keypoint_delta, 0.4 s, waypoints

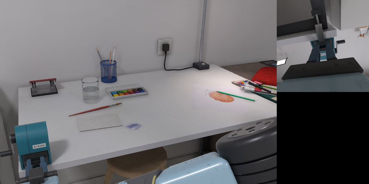R -272 472 621, -37 -1 93, -93 0 -37, 23. Camera 495, 0 38 92, 100 0 0

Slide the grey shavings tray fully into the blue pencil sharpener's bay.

R498501504492500496510500503
